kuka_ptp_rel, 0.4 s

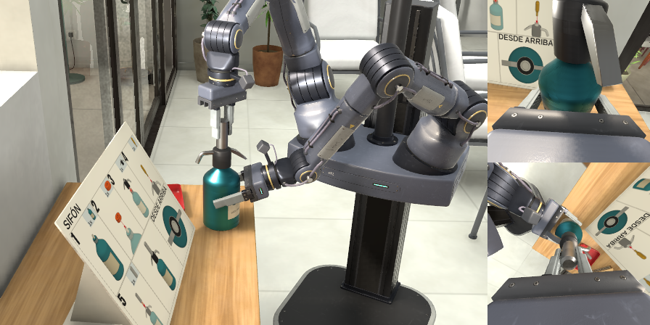R joints -13 16 -15 97 -17 67 -68, 442 -270 250, 0 0 -100, 95 -30 0, 27. L joints -32 74 10 99 -14 -43 -22, 444 -274 83, 46 -81 -36, -87 -50 0, 89. Torso joints 481. Base. Camera 1546 359 773, -80 -41 -43, -47 88 3

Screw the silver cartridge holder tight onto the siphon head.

R: PTP_REL {A1 -7.45, A2 0.80, A3 -9.27, A4 -0.03, A5 2.95, A6 -0.54, A7 45.76}
R: GRIP(15.7)
L: PTP_REL {A1 -0.02, A2 -0.09, A3 0.01, A4 0.04, A5 0.03, A6 0.05, A7 0.00}
L: GRIP(78.0)
